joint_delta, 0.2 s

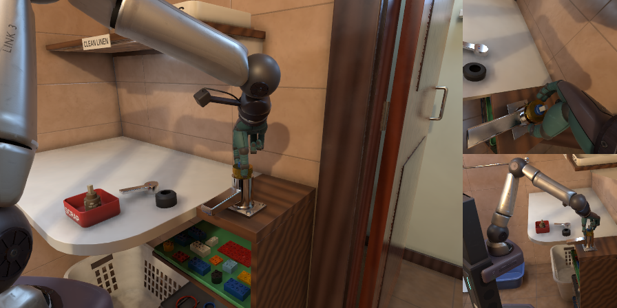R joints 2 30 -58 101 -110 -62 85, 461 -275 109, 0 0 -100, 99 11 0, 59, tips 15 10 124, 23 83 125, 6 84 126, -10 41 65, -21 39 59. Torso joints 567. Base. Camera -158 -273 327, 96 4 -29, 4 -100 -1

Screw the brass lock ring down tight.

R562526541449484406403488t500504500i500496500m500496500r500500500l500499500 B500500500
